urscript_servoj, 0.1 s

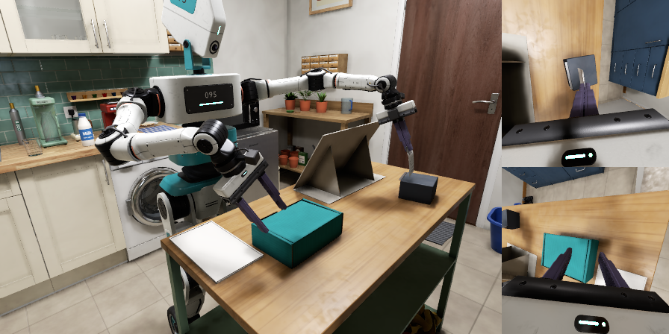R joints 72 30 -63 67 -91 75 28, 623 -112 151, 16 51 -85, 8 -86 -50, 66. L joints 106 60 -113 56 -82 63 100, 615 577 195, 40 10 -91, 88 23 41, 0. Torso joints 401. Base. Camera 1118 -525 504, -77 55 -32, 59 80 -4
servoj([1.2532, 0.5206, -1.0935, 1.1627, -1.5846, 1.3125, 0.4913]) # right
rq_move(123) # right
servoj([1.8428, 1.0488, -1.9692, 0.9797, -1.4376, 1.0955, 1.7371]) # left
rq_move(255) # left
set_torso([0.401])
set_base([0.000, 0.000, 0.0000])

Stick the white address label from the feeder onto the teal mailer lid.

servoj([1.2557, 0.5212, -1.0926, 1.1631, -1.5833, 1.3151, 0.4922]) # right
servoj([1.9450, 1.0438, -2.0374, 1.1353, -1.4691, 1.1190, 1.8769]) # left
set_torso([0.400])
set_base([0.000, 0.000, 0.0001])
